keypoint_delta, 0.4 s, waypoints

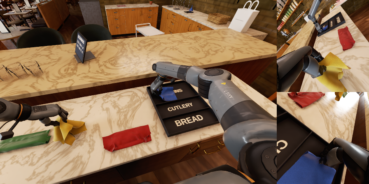R 154 614 577, 34 94 7, -91 35 -23, 0, tips 16 40 124, 24 53 126, 6 52 125, -13 48 121. L -369 479 260, 1 100 2, -74 2 -67, 0, tips 18 -43 121, 24 -57 124, 6 -58 124, -13 -54 121. Base. Head -14 46. Camera 643, 0 72 70, 100 0 0

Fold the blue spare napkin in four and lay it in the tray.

R500500500515495504483507496t501487500i501513500m500514500r499518500 L500500500t503481491i499513495m500507497r500500500
